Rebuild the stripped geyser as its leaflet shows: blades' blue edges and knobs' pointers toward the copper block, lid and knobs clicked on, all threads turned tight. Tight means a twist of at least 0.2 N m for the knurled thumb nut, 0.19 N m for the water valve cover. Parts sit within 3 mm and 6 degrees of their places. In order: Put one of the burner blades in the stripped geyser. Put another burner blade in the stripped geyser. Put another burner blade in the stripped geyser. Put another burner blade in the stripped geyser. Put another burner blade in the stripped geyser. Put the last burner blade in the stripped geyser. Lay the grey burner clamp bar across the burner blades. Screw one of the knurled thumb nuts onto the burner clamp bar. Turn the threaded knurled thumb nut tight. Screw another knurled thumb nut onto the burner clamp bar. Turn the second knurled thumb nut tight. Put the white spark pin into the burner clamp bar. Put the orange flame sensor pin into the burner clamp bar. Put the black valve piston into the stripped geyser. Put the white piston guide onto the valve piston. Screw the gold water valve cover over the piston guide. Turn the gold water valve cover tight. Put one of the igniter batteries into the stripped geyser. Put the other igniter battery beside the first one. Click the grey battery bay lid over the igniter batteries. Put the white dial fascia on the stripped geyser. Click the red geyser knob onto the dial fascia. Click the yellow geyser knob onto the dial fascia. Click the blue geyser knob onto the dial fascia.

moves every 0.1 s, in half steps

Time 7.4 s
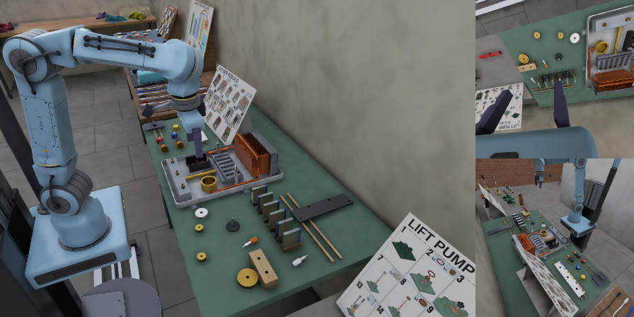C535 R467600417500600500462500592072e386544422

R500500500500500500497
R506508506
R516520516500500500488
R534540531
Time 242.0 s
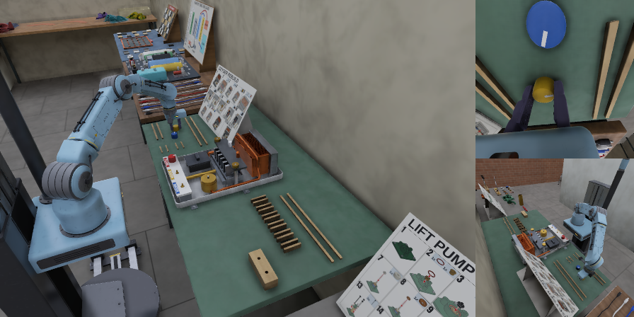C535 R411690597501600500408501461031e380606529

hold
hold
hold
hold
R501480497500502500500
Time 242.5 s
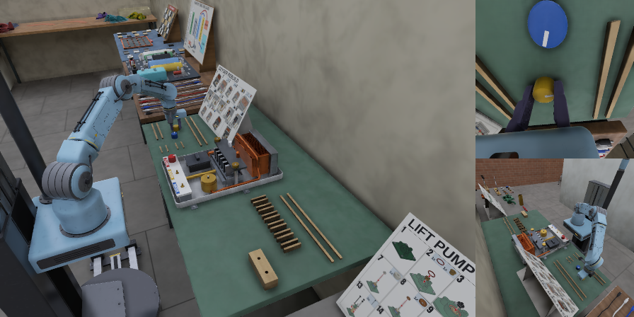C535 R411690597501600500408501461031e380606529

R503458489500510500500
R511444459500536500500e482442476
R518444427500562500500
R524448406500578500500
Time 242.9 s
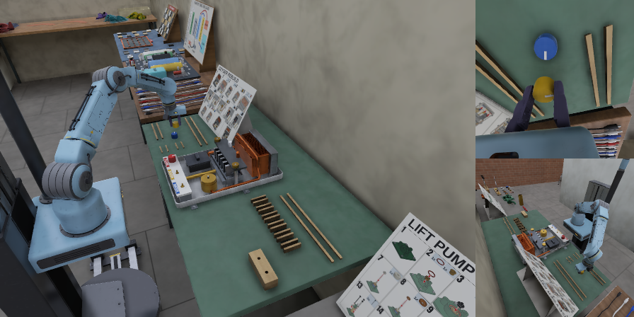C535 R413680588501600500401501486031e376594524

R529458398500586500500
R528464396497588499500
R527464395497588499500e470444460
R527468397500586500500e469452462
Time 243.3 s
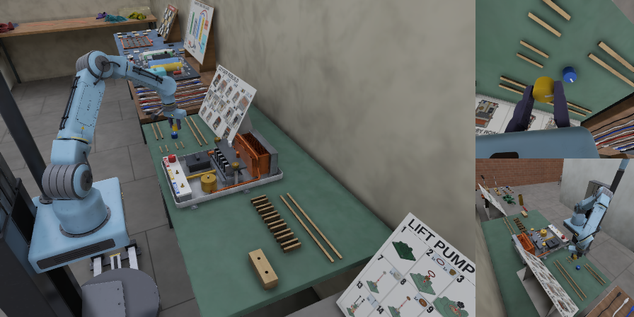C535 R419671566501600499413501549031e371579514

R527472395500588500500
R529476394500588500500
R528482396500588500500
R529486394500588500500e484478477
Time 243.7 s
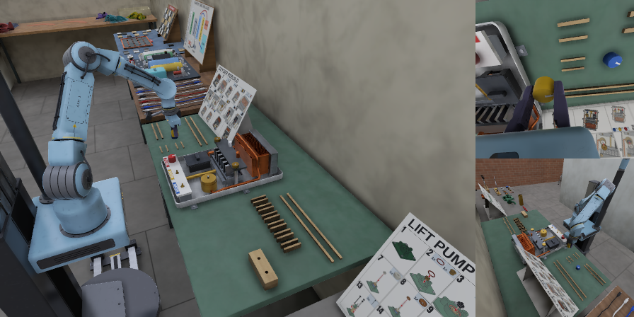C535 R425666543501600500462500592031e367570506

R529490394498588501500
R527496395498588501500
R529502394500588500500
R528504396500586500500e504500502
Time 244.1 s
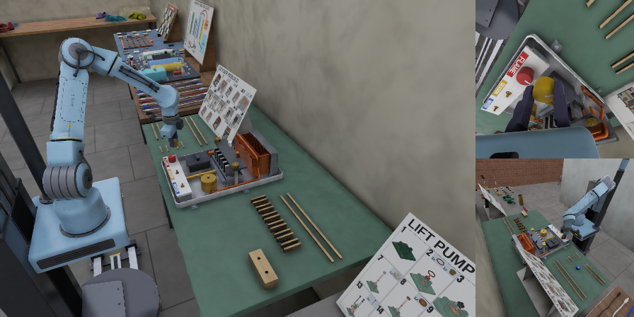C535 R430665520500600500527500596031e365567502

R527506395500588500500
R528508399498584501500
R527508402498580501500
R521508419499566498500
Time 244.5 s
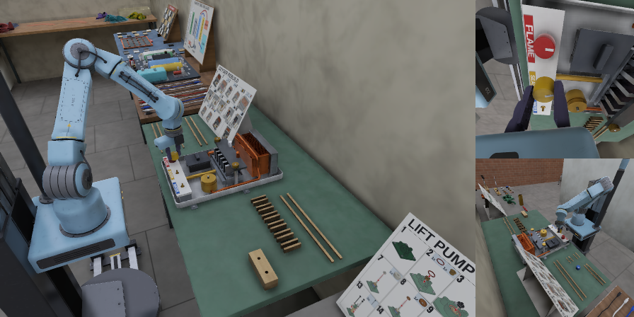C535 R436666497500600499580501560031e369569504

R515508438499550498500
R510514465500530500500
R505518488500512500500
R501514497
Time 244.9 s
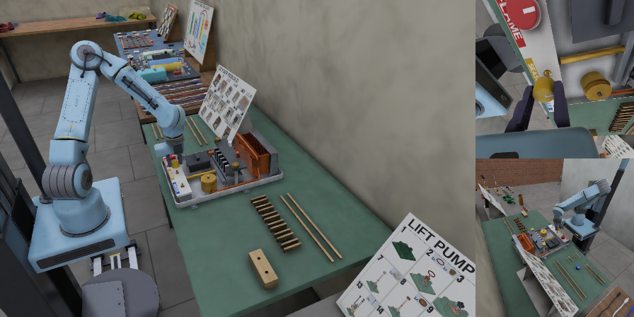C535 R438669488500600499593500538031e373571506

Re502510508
R500502500
hold
hold
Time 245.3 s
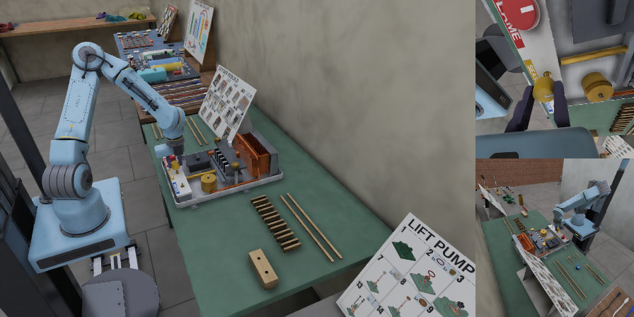C535 R438670488500600499593500537031e374572507

hold
R501510502501498502500
R501520502
R501524502501500502500
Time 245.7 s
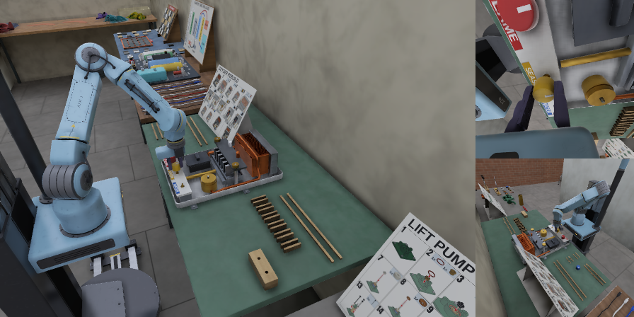C535 R438673489499600500592501538031e375573508

R499524503
R500522500
R498522501
R498516501
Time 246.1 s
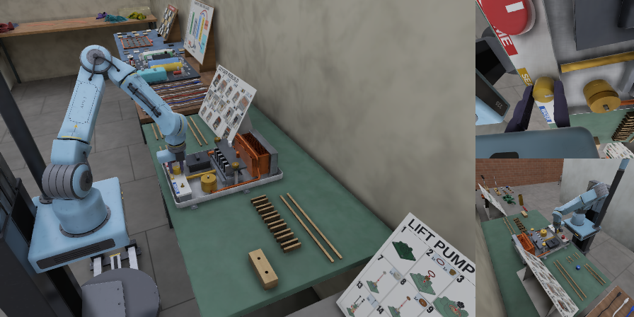C535 R439677489499600500592501538031e378575510

R498518501
hold
hold
hold
R498506501
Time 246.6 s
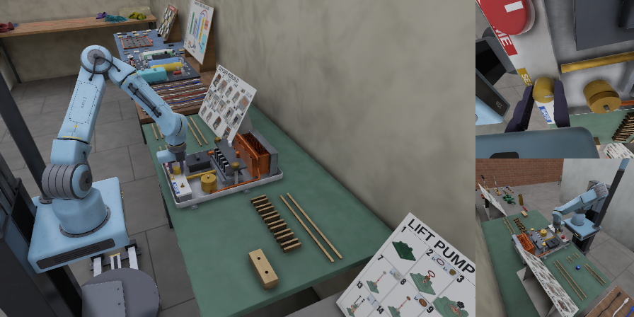C535 R439677489499600500592501538031e378576510

R498498501
R498496501
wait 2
R501496502500500500510
R502492503500500500508
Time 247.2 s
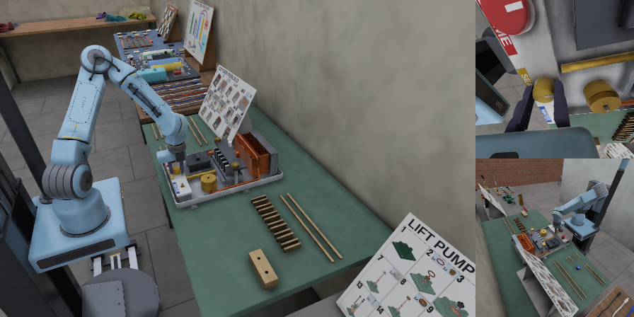C535 R439677489499600500592501538032e378575510

R502478503
R500464509500496500500
R490458543500478500500
R476464583500460500500
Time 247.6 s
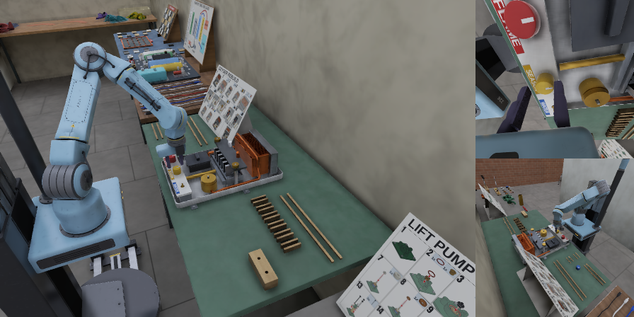C535 R438670493499600500590501545039e373572507

R467478608500448500500e445496501
R464494619500442500503e455508510
R463504625500440500500e466512513
R464504622502442499500e475514517
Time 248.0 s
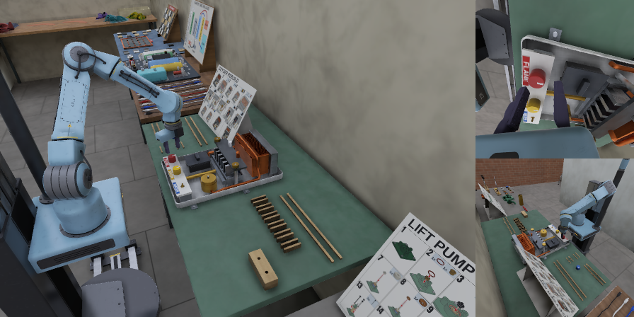C535 R431667518499600499563501578042e363572508

R464508622502440499500e481520520
R464512622500440500500e490526522
R465516621500440500500e495532528
R464518622502440499500e500536532
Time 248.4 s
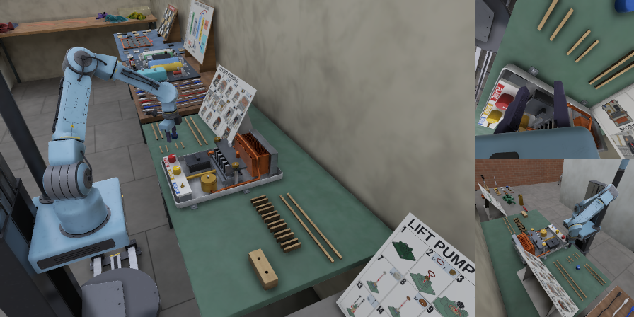C535 R424669545500600499522501598042e360578514

R465522621502442499500e504542535
R466524618500442500503e510548538
R468524610500444500503e514550536
R473522598501452502500e514552533
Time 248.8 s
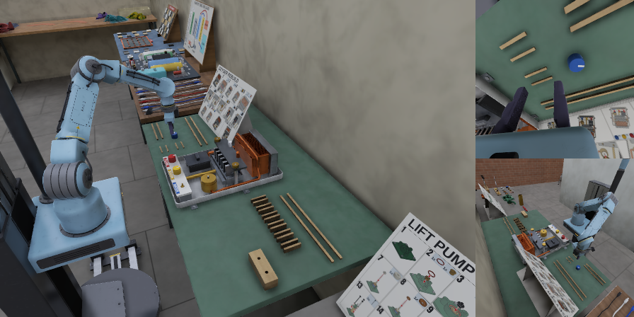C535 R416674571501600498478502598045e362588522

R479520576501464502500e515544526
R485518555502474499500e511534519
R494516526502486499500
R499518510
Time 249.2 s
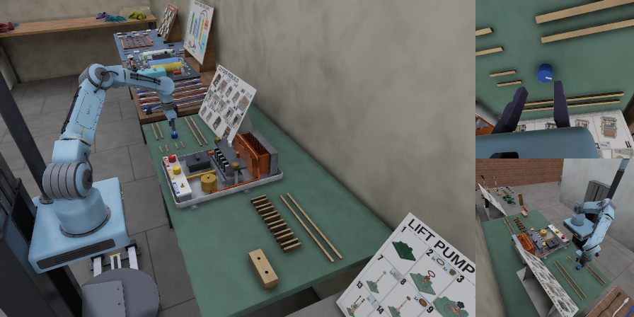C535 R413678584501600499458501591045e364596526

R502512503
R500506500500500500500
hold
hold
